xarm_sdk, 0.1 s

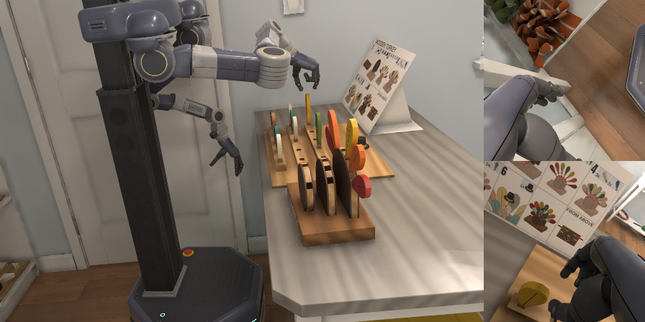R 463 195 938, 2 14 -99, 99 13 4, 19, tips 15 23 124, 15 70 126, 7 43 74, -10 41 66, -22 39 60. L 92 360 562, -42 0 -91, -91 0 42, 96, tips 15 12 123, 21 -106 124, 4 -106 125, -13 -107 122, -28 -104 102. Base. Camera 470 -1275 1310, -17 90 -40, 99 13 -11
right.set_servo_cartesian([462.7, 195.1, 938.4, 177.6, -8.0, 97.7])
right.set_gripper_position(166)
right.move_thumb(14.7, 23.2, 124.2)
right.move_index(15.1, 70.3, 125.5)
right.move_middle(6.7, 43.5, 73.6)
right.move_ring(-10.3, 40.7, 66.2)
right.move_little(-21.6, 39.1, 59.6)
left.set_servo_cartesian([92.1, 360.4, 561.9, 155.1, 0.0, -90.0])
left.set_gripper_position(850)
left.move_thumb(15.1, 12.1, 123.1)
left.move_index(21.1, -105.7, 124.2)
left.move_middle(4.0, -106.2, 125.3)
left.move_ring(-12.5, -106.9, 121.5)
left.move_little(-28.1, -104.4, 102.2)
base.move(0.0, 0.0, 0.0)

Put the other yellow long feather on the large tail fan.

right.set_servo_cartesian([460.1, 213.9, 931.6, 177.1, -8.0, 97.7])
right.set_gripper_position(163)
right.move_thumb(14.8, 23.2, 124.2)
right.move_index(14.7, 69.3, 125.5)
right.move_middle(5.9, 43.2, 73.1)
right.move_ring(-10.3, 40.7, 66.3)
right.move_little(-21.4, 39.2, 59.6)
left.set_servo_cartesian([92.1, 360.3, 561.9, 155.1, 0.1, -90.0])
base.move(0.0, 0.1, 0.0)
